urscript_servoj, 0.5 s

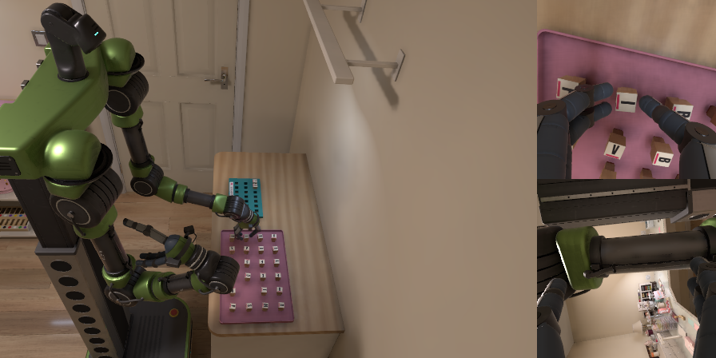R joints 17 0 129 0 108 0, 176 -251 581, -95 29 -11, 10 -3 -99, 126, tips 0 -75 146, 12 74 147, -12 74 147. L joints -11 -2 84 158 48 25, 499 188 46, -3 12 -99, 99 13 -2, 28, tips 0 22 146, 12 -22 146, -12 -23 146. Torso joints 785. Base. Camera 389 -869 1410, 12 71 -69, 99 -7 10
servoj([0.3010, -0.0013, 2.2466, 0.0000, 1.8786, 0.0038]) # right
rq_move(0) # right
set_thumb([0.000, -0.075, 0.146]) # right
set_index([0.012, 0.074, 0.147]) # right
set_middle([-0.012, 0.074, 0.147]) # right
servoj([-0.1893, -0.0301, 1.4711, 2.7495, 0.8442, 0.4443]) # left
rq_move(199) # left
set_thumb([0.000, 0.022, 0.146]) # left
set_index([0.012, -0.022, 0.146]) # left
set_middle([-0.012, -0.023, 0.146]) # left
set_torso([0.785])
set_base([0.000, 0.000, 0.0000])

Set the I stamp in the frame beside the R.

servoj([-0.1897, -0.0256, 1.4424, 2.7397, 0.8216, 0.4577]) # left
rq_move(253) # left
set_thumb([0.000, 0.010, 0.143]) # left
set_index([0.012, -0.013, 0.145]) # left
set_middle([-0.012, -0.012, 0.145]) # left
set_base([0.000, 0.000, -0.0002])
